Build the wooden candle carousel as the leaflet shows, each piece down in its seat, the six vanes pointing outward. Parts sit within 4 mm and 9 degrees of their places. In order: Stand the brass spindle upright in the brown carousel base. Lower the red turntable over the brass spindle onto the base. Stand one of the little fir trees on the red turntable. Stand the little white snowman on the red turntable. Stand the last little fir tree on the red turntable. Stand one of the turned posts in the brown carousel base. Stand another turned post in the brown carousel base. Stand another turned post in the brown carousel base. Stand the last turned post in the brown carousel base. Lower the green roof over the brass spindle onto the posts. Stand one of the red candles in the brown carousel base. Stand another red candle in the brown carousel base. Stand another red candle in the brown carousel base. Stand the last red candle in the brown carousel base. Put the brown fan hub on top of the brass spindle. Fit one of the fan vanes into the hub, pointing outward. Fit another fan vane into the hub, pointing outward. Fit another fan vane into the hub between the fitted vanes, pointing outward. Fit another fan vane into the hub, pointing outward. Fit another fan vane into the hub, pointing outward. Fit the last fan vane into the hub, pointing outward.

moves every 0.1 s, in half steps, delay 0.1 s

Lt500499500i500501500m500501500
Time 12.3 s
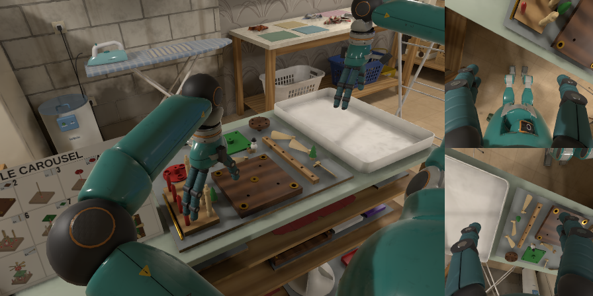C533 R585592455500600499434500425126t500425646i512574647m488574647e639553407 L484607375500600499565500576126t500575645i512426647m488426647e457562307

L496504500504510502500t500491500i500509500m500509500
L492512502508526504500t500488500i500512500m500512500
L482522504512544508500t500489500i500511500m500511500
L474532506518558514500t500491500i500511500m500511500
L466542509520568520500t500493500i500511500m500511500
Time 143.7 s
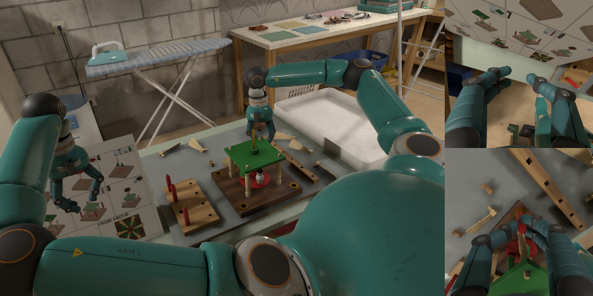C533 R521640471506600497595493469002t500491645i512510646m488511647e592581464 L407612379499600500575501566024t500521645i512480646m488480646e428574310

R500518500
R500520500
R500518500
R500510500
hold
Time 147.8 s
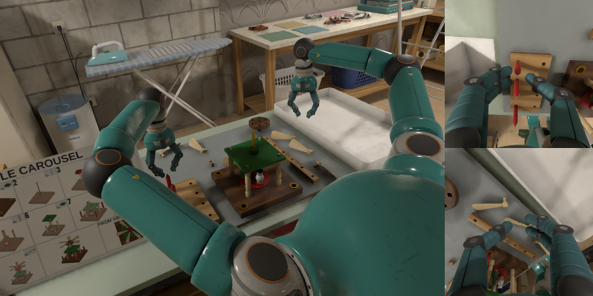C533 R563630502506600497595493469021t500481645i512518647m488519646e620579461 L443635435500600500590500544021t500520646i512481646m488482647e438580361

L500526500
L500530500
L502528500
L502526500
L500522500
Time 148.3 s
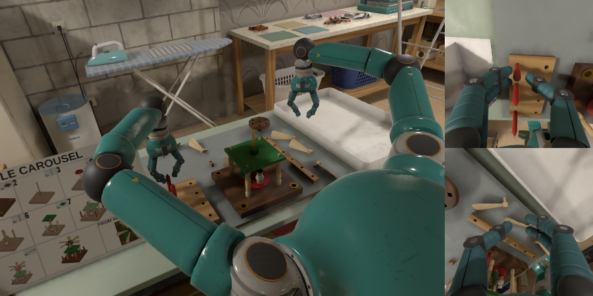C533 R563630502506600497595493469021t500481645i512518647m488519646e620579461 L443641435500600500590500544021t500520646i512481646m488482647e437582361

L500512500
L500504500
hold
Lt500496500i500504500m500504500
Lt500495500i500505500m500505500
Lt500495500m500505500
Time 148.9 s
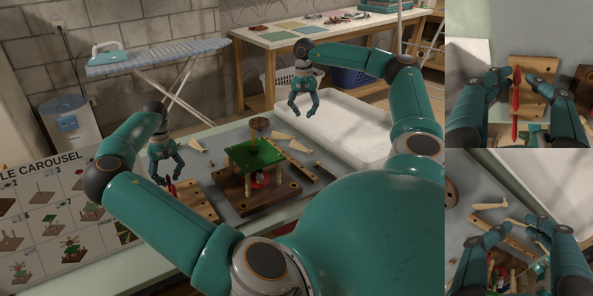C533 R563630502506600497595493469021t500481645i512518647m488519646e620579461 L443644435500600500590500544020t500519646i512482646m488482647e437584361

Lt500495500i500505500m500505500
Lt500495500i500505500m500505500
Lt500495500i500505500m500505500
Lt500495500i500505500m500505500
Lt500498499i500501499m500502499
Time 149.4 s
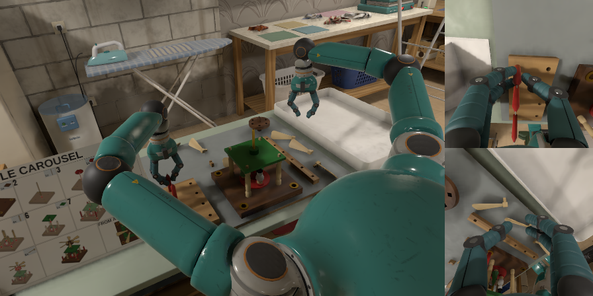C533 R563630502506600497595493469021t500481645i512518647m488519646e620579461 L443644435500600500590500544006t500512646i512489647m488489647e437584361

Lt500495497i500503498m500504498
Lt500492496i500505497m500506497
Lt500491496i500507497
hold
Lm500506498
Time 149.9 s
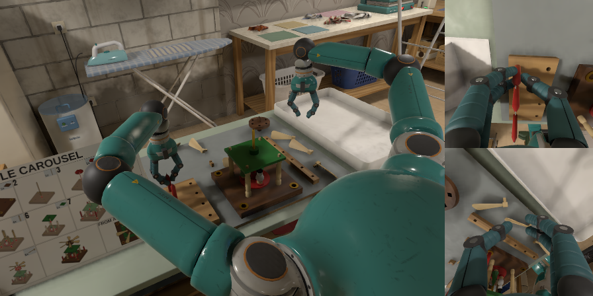C533 R563630502506600497595493469021t500481645i512518647m488519646e620579461 L443644435500600500590500544003t500510645i512490646m488490647e437584361

Li500506498
hold
L500496500
L500480500
L500462502
L504450504498496500500e514472508
L512448508494492502500
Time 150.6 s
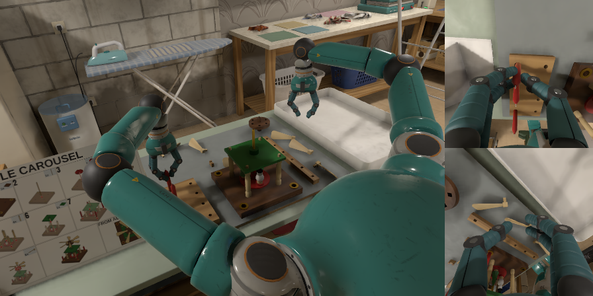C533 R563630502506600497595493469021t500481645i512518647m488519646e620579461 L443640435500600500590500544003t500510645i512490646m488490647e438582361

L536454525492488502500
L561462543492484502500
L581470553492482504500
L593478552494484504500
L599490546500486502500
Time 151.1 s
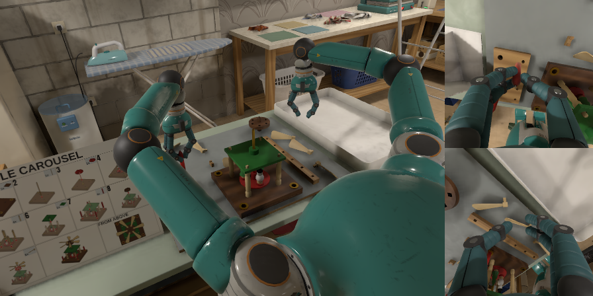C533 R563630502506600497595493469021t500481645i512518647m488519646e620579461 L458628445499600493583505556003t500510645i512490646m488490647e450577373

L599500536504488502500
L590514521506488500500
L578530507508488498500
R500500500 L546538501508492498500
L516536500e492508498
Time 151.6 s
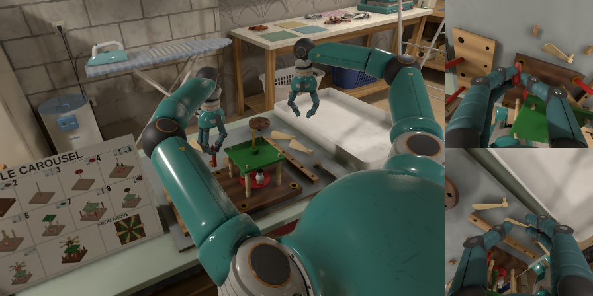C533 R563630502506600497595493469021t500481645i512518647m488519646e620579461 L481631452498600497576503565003t500510645i512490646m488490647e461577382

L502522500e496502498
hold
hold
hold
L498500500500498500500
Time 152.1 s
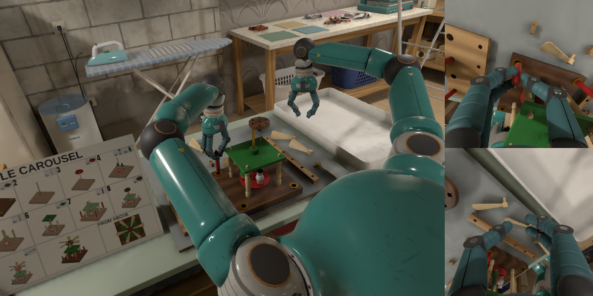C533 R563630502506600497595493468021t500481645i512518647m488519646e620579461 L482635452499600498576502565003t500510645i512490646m488490647e460578382

hold
L500504498500500502500
L500510498498502502500
L500514498498500502500
L500514500498500502500
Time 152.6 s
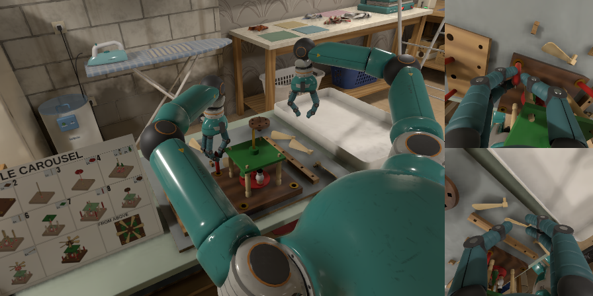C533 R563630502506600497595493469021t500481645i512518647m488519646e620579461 L482636452498600497575504566003t500510645i512490646m488490647e460578382

L500512500
L500510500
L500506500
hold
hold
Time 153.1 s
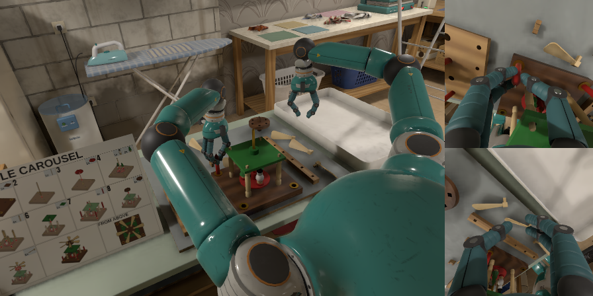C533 R563630502506600497595493469021t500481645i512518647m488519646e620579461 L482639452497600496575505566003t500510645i512490646m488490647e460579383

L500508500
L500516500
L500520500
L500518502
L500510500498500500500
L500504500
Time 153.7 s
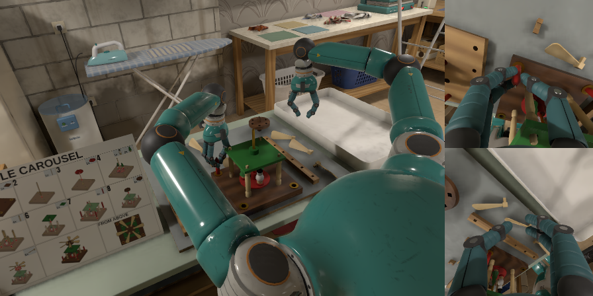C533 R563630502506600497595493469021t500481645i512518647m488519646e620579461 L482643452497600496575505566003t500510645i512490646m488490647e460581383

hold
hold
Lt500494497i500505498m500505497
Lt500500499i500499499m500499499
Lt500507500i500494500m500493500
Lt500509501i500492501m500492501
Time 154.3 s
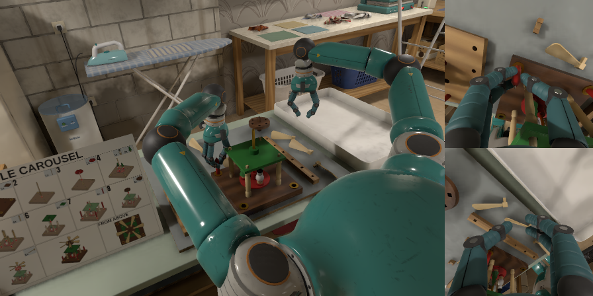C533 R563630502506600497595493469021t500481645i512518647m488519646e620579461 L482643452497600496575505566004t500511645i512489646m488489646e460581383

Lt500510501i500492501m500491501
Lt500505501m500495501
Li500498500m500498500
hold
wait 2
L500474500
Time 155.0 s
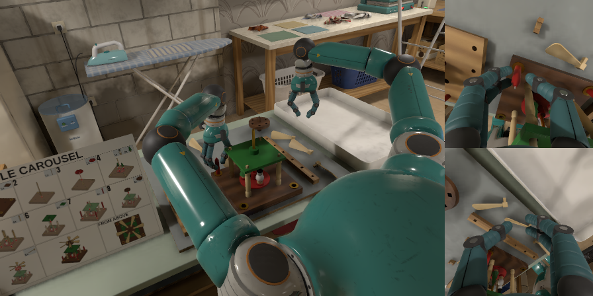C533 R563630502506600497595493469021t500481645i512518647m488519646e620579461 L482643452497600495575505566021t500520646i512481647m488481647e460582383

L498446500
L484432496502504498500
L464434487502508496500
L439446461502510494500
L421462433502508494500
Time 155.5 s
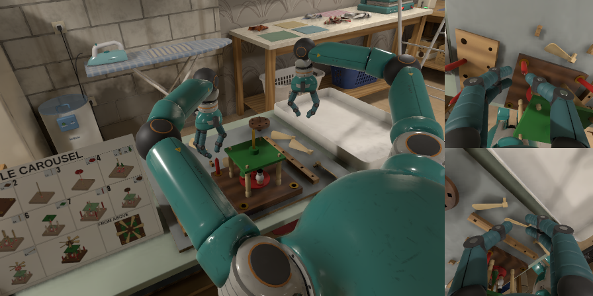C533 R563630502506600497595493469021t500481645i512518647m488519646e620579461 L477629449499600497578503563021t500520646i512481647m488481647e459576380

L413484415502504496500
L415502413e422494407
L421522421500496500500e437502415
L429538433502492500500e447512423
L447544455502490502500
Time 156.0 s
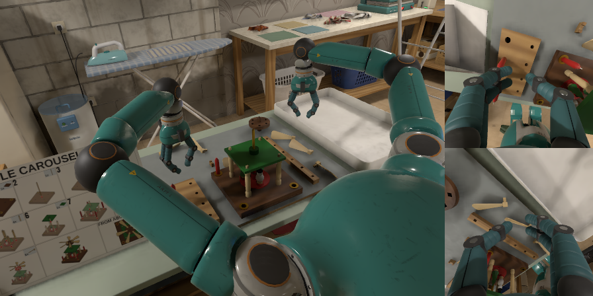C533 R563630502506600497595493469021t500481645i512518647m488519646e620579461 L454628427501600499579500562021t500520646i512481647m488481647e439573357

L470538478500492502500
L488522494
L496508498500498500500
L500500500
hold
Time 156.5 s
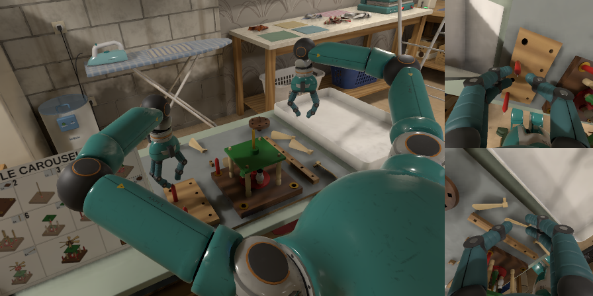C533 R563630502506600497595493468021t500481645i512518647m488519646e620579461 L448635423500600500575500566021t500520646i512481647m488481647e433577350

L502502502
L502512502
L502524500
L500530500
L500530500
L500526500500500502500
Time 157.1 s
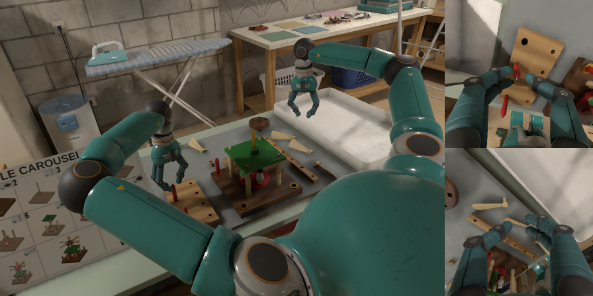C533 R563630502506600497595493469021t500481645i512518647m488519646e620579461 L449639423500600500575500566021t500520646i512481647m488481647e433578350

L500522500
L500514500
hold
hold
Lt500495500i500504500m500505500
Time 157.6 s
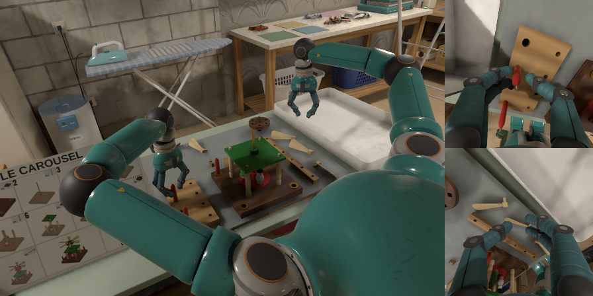C533 R563630502506600497595493469021t500481645i512518647m488519646e620579461 L449644423499600500575500566021t500520646i512481647m488481647e432580350

Lt500494500i500505500
Lt500494500i500505500m500505500
Lt500494500i500505500m500506500
Lt500494500i500505500m500506500
Lt500494500i500505500m500506500
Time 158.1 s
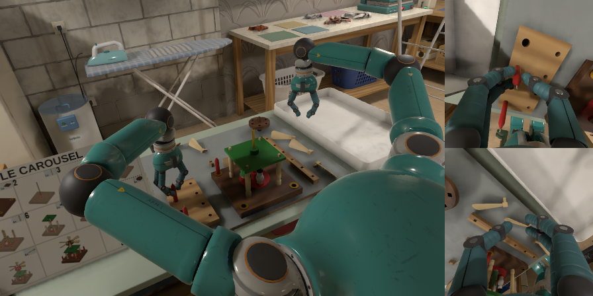C533 R563630502506600497595493469021t500481645i512518647m488519646e620579461 L449644423499600500575500566008t500512646i512487647m488488647e432580350

Lt500499500i500505500m500501500
Lt500500499i500503500
Lt500494498i500502499m500505498
Lt500490496i500504498m500508497
Li500503498m500507497
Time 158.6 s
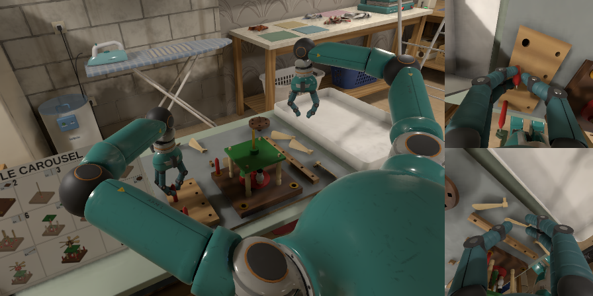C533 R563630502506600497595493469021t500481645i512518647m488519646e620579461 L449644423499600500575500566004t500511646i512490647m488489647e432580350

Lt500492497i500505498m500507497
Lt500493497
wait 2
L500480500
L500460500
L506448500498502500500
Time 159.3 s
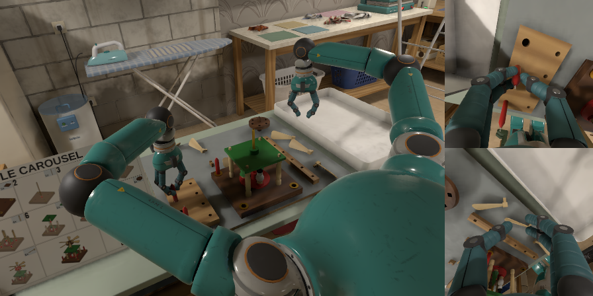C533 R563630502506600497595493469021t500481645i512518647m488519646e620579461 L449643423499600500575500566003t500510646i512490647m488489647e433580350

L516446500492504502500
L542448493486510502500
L570456483482514502500e530466530
L590470471482516502500
L599482462486516502500
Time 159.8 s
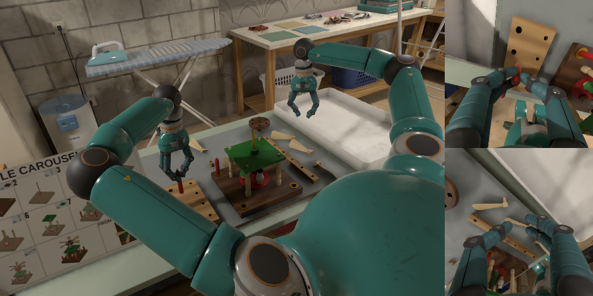C533 R563630502506600497595493469021t500481645i512518647m488519646e620579461 L457629421498600492580507560003t500510646i512490647m488489647e437573355

L601490458490514500500
L601490460498512498500
L603494464504512496500t500492496i500506497m500508497
L604500472512510496500t500491496m500509497e520476510
L592518488516508496500
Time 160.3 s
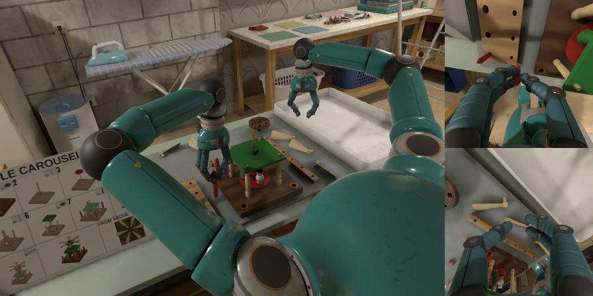C533 R563630502506600497595493469021t500481645i512518647m488519646e620579461 L485625411496599487587510549003t500509646i512490647m488489647e443568359

L572536503516508494500
L542542507512506494500
L516536506506502498500t500492497i500504499m500508497
L504522502t500493497
Li500503499m500507497
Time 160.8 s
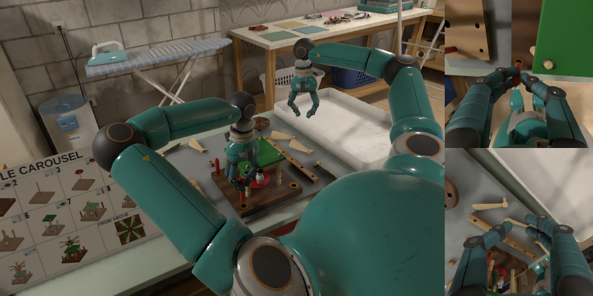C533 R563630502506600497595493469021t500481645i512518647m488519646e620579461 L501633411498600499590502544002t500509646i512491646m488489647e446568364

hold
hold
hold
L500508502498500502500
L500516502496500504500
L500516502
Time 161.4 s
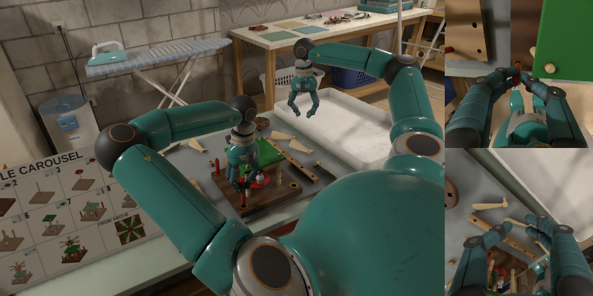C533 R563630502506600497595493469021t500481645i512518647m488519646e620579461 L502636411497600498590504544002t500509646i512491646m488489647e446569365

L500512500
L500510500
L500510500
hold
hold
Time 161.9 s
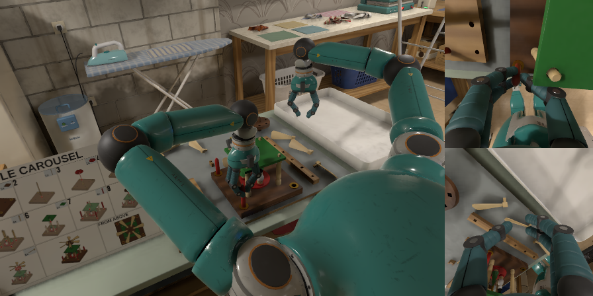C533 R563630502506600497595493469021t500481645i512518647m488519646e620579461 L502638412496600497590505544002t500509646i512491646m488489647e447570366

hold
L500508500
L500516500
L500520500
L500518500
L500510500
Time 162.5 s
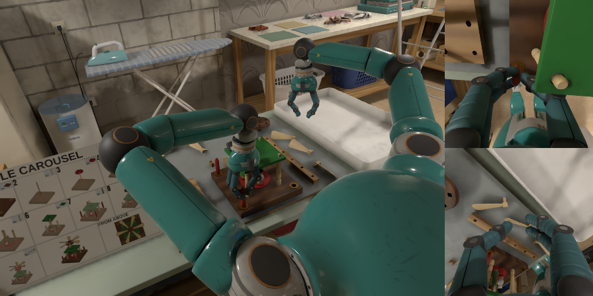C533 R563630502506600497595493469021t500481645i512518647m488519646e620579461 L501642412496600497590505544002t500509646i512491646m488489647e446572367

L500504500
Li500505498m500508497
hold
Lt500495498i500503499m500506498
Lt500498499i500501499m500502499
Lt500501500i500499500m500499500
Lt500502500i500498500m500498500
Lt500503500i500496500m500497500
Lt500504500i500495500m500495500
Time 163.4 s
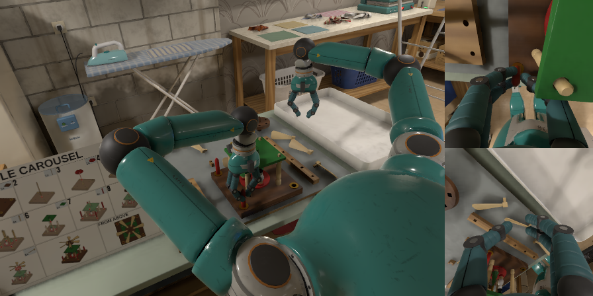C533 R563630502506600497595493469021t500481645i512518647m488519646e620579461 L502643412496600497590505544005t500511646i512489646m488488647e446572367

Lt500508500i500490501m500492500
Li500493501m500494500
Li500496501m500497500
hold
Li500501500
hold
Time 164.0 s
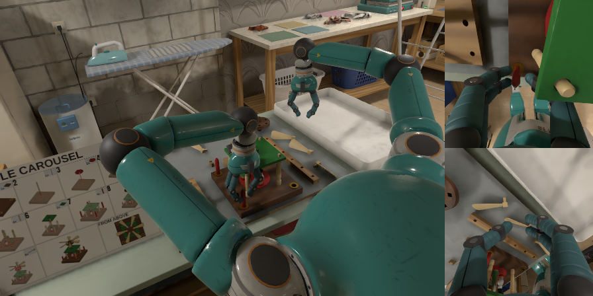C533 R563630502506600497595493469021t500481645i512518647m488519646e620579461 L502643412496600497590505544021t500519646i512481647m488481647e446573367

hold
L500476500
L500454500500498500500
L498446492502490500500e502466480
L492448480504478500500
L467450465504464500500
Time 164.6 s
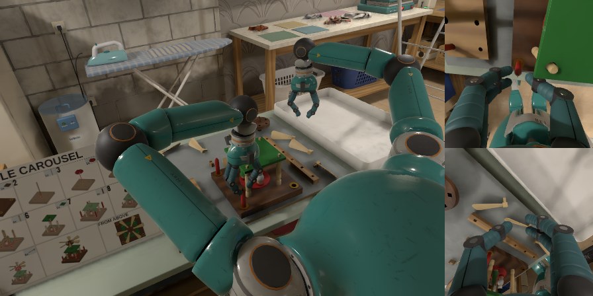C533 R563630502506600497595493468021t500481645i512518647m488519646e620579461 L501634410496600498587504549021t500519646i512482647m488481647e447568365

L439456455504452500500
L415464461506450498500
L400474476504452498500e457500411
L392492490500454498500e465510427
L394510498500458498500e469520440
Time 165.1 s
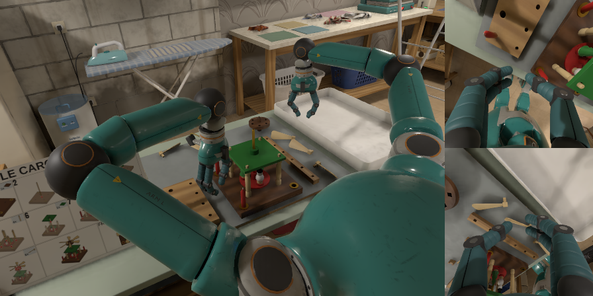C533 R563630502506600497595493469021t500481645i512518647m488519646e620579461 L481624401498600501558500581021t500519646i512482647m488481647e437564344

L408534496500464498500e473526452
L428548491498472500500
L452544491498482500500
L474534492500488500500
L490518494
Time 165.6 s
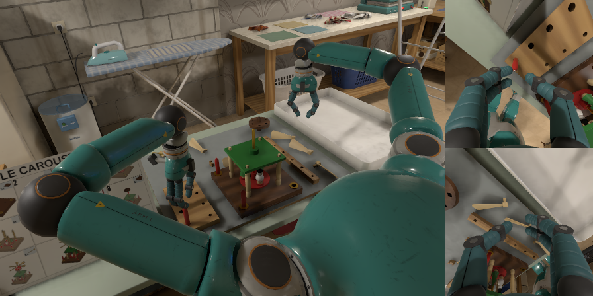C533 R563630502506600497595493469021t500481645i512518647m488519646e620579461 L461633399500600500534500594021t500519646i512482647m488481647e430571332

L498506498
L500500500
hold
L500502500
L500512500
L500524500
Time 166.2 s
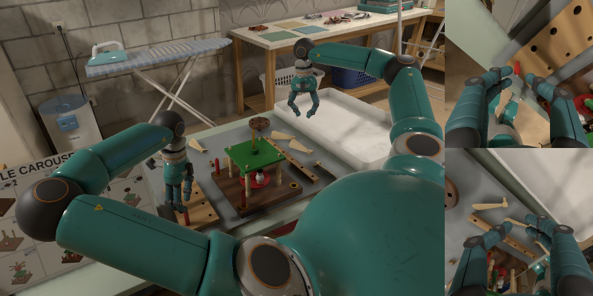C533 R563630502506600497595493468021t500481645i512518647m488519646e620579461 L460635398499600500533500594021t500519646i512482647m488481647e429572331

L500530500
L500530500
L502526500
L502522500
L500514500
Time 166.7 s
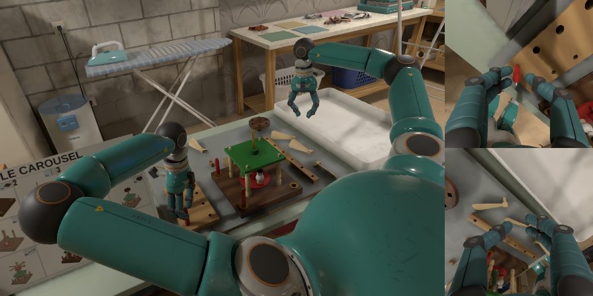C533 R563630502506600497595493469021t500481645i512518647m488519646e620579461 L460643398499600500533500594021t500519646i512482647m488481647e429574332

hold
hold
Lt500495500i500505500m500506500
Lt500494500i500506500
Li500506500m500506500
Lt500494500i500506500m500507500
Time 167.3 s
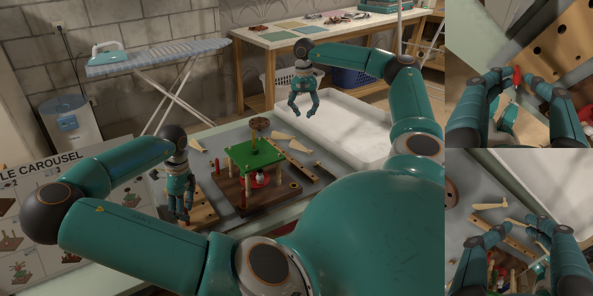C533 R563630502506600497595493469021t500481645i512518647m488519646e620579461 L460644398499600500533500594014t500516646i512485647m488484647e428575332

Lt500494500i500506500m500506500
Lt500494500i500506500m500507500
Lt500498499i500502499m500503499
Lt500495497i500504497m500505497
Lt500492495i500506496m500507496
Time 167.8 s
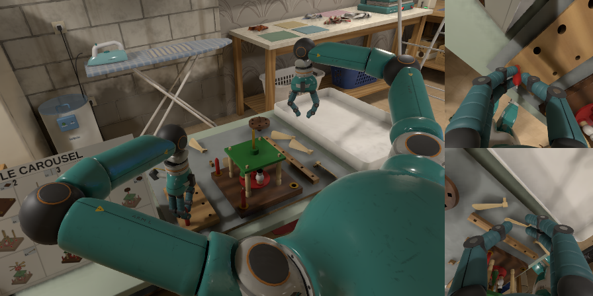C533 R563630502506600497595493469021t500481645i512518647m488519646e620579461 L460644398499600500533500594004t500511647i512490648m488490648e428575332

Lt500490496i500507497
Lt500491496m500507497
hold
hold
L500480500
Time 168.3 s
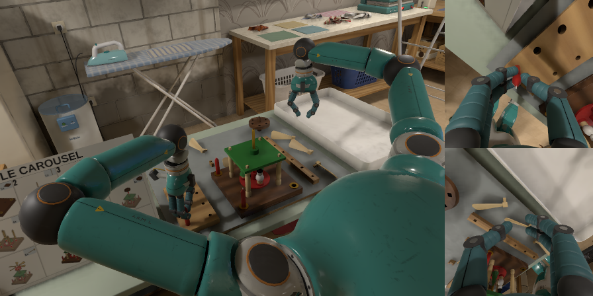C533 R563630502506600497595493469021t500481645i512518647m488519646e620579461 L460644398499600500533500594002t500510645i512491646m488490647e428575332

L500458500e508478496
L506446500500504500500
L520444498498510498500
L546444497496518494500
L572446499494524492500
